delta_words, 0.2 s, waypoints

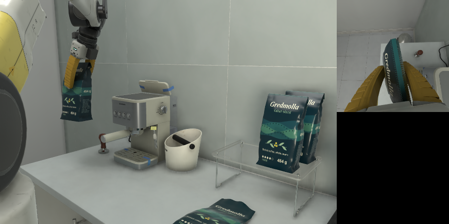R -343 103 1035, -36 91 21, 53 1 85, 46. Camera 438, 0 19 98, 100 0 0

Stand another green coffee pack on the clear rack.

R right 27 up 49 near 12 tipnear 1 cw 10 tipright 1 close 4
